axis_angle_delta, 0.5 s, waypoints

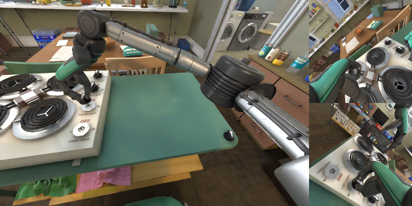R 498 165 928, -1 0 -100, -1 100 0, 8, tips 15 35 124, 23 58 125, 6 58 125, -10 43 56, -22 42 51. L 516 380 1023, 0 0 -100, -100 0 0, 96, tips 15 12 123, 21 -106 124, 4 -106 125, -13 -107 122, -28 -104 102. Base. Head -10 33. Camera 192 -15 1193, 67 -15 -73, -17 -98 4

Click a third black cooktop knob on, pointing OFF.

right position: 0.3 0.2 -0.4; rotation: 0.55 -0.07 -0.83 0.9; gripper: 0.0; thumb: 0.1 1.4 -0.5; index: -0.1 -0.6 -0.3; middle: -0.1 -0.7 -0.3; ring: 0.0 0.0 0.0; little: 0.1 0.0 0.1
left position: 0.0 0.0 0.1
base: 0.0 0.0 0.0
